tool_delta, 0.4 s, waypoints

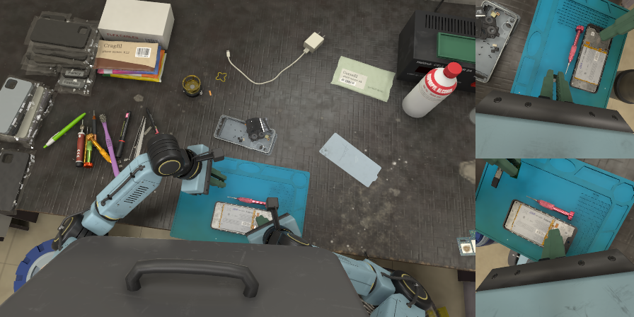R 58 871 131, -21 87 45, 90 -1 44, 0. L -45 860 234, 53 85 -4, -9 1 -100, 8. Camera 1675, 0 95 32, 100 0 0

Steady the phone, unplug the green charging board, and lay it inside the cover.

R500500500500500500501 L500386511507500487499
